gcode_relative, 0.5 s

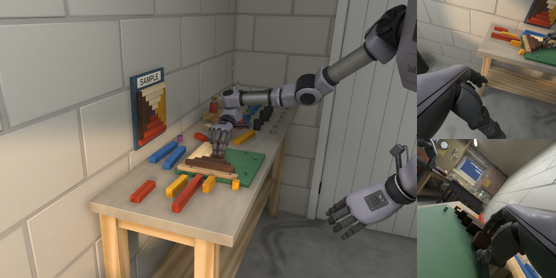R 525 -392 884, 23 52 -82, 33 75 57, 33, tips 15 21 124, 23 70 125, 5 70 126, -12 42 56, -28 39 51. L 236 68 930, -19 -63 -75, -96 -5 29, 96, tips 15 12 123, 26 -105 124, 5 -106 125, -16 -106 122, -40 -102 103. Base. Camera 644 770 1387, -6 -93 -36, -100 6 2

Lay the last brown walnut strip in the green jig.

T1 G91 G1 X-2.7 Y-8.9 Z4.6 A-1.0 B0.1 C0.0 S33.2
T1 M100 (thumb) -0.1 1.5 -0.1
T1 M100 (index) 0.2 1.7 0.0
T1 M100 (middle) 0.0 0.9 -0.8
T1 M100 (ring) 0.1 -1.4 5.9
T1 M100 (little) 0.2 -0.9 5.3
